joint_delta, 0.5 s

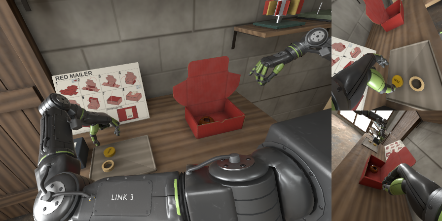R joints 71 61 -47 102 115 -73 -34, 453 -195 1042, 7 25 -96, 26 93 26, 0, tips 14 41 124, 21 51 126, 4 50 125, -12 51 122, -28 90 109. L joints 58 71 -39 67 107 -91 -68, 459 486 935, -1 0 -100, -46 89 0, 66, tips 15 -6 125, 24 -88 125, 6 -87 125, -10 -40 66, -22 -39 60. Torso joints 358. Base. Camera -64 351 1379, 80 -17 -57, -26 -96 -8

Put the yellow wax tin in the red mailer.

R500500500500500499500500t500503499i500496498m500499500r500500500l500500500 L505497500476493492489501t500501500i500500500m500500500r500500500l500500500 B500500500
